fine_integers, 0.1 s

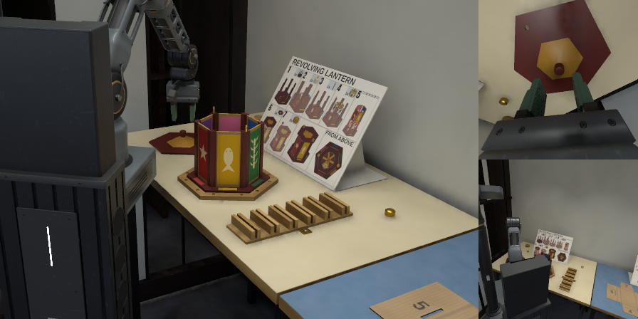R 497 -97 892, 0 0 -100, -13 99 0, 44. Base. Camera -1200 -533 1449, 92 14 -37, 16 -99 2
49691,-9708,89176,1993,-31316,59,4414,0,0,0

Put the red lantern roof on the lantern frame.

49687,-9706,88770,2049,-31352,47,4414,-8,-1,-2
